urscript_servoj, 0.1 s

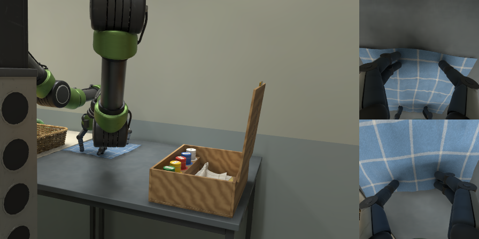R joints -35 24 84 30 -82 127, 536 150 817, 0 -2 -100, 1 -100 2, 72, tips 0 -51 145, 12 39 147, -12 38 146. L joints 0 42 53 39 -92 93, 737 154 816, 0 2 -100, 1 -100 -2, 77, tips 0 50 145, 12 -44 146, -12 -44 146. Torso joints 573. Base. Camera -559 -640 1200, 92 35 -18, 36 -93 5
servoj([-0.6177, 0.4119, 1.4604, 0.5323, -1.4365, 2.2169]) # right
rq_move(108) # right
set_thumb([0.000, -0.051, 0.145]) # right
set_index([0.012, 0.039, 0.147]) # right
set_middle([-0.012, 0.038, 0.146]) # right
servoj([-0.0012, 0.7405, 0.9212, 0.6809, -1.6083, 1.6164]) # left
rq_move(99) # left
set_thumb([0.000, 0.050, 0.145]) # left
set_index([0.012, -0.044, 0.146]) # left
set_middle([-0.012, -0.044, 0.146]) # left
set_torso([0.573])
set_base([0.000, 0.000, 0.0000])

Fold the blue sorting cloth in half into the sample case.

servoj([-0.6178, 0.4135, 1.4495, 0.5322, -1.4334, 2.2139]) # right
rq_move(120) # right
set_thumb([0.000, -0.047, 0.146]) # right
set_index([0.012, 0.037, 0.146]) # right
set_middle([-0.012, 0.033, 0.146]) # right
servoj([-0.0017, 0.7434, 0.9096, 0.6812, -1.5968, 1.6064]) # left
rq_move(129) # left
set_thumb([0.000, 0.049, 0.145]) # left
set_index([0.012, -0.040, 0.146]) # left
set_middle([-0.012, -0.043, 0.146]) # left
set_base([0.000, 0.000, 0.0003])
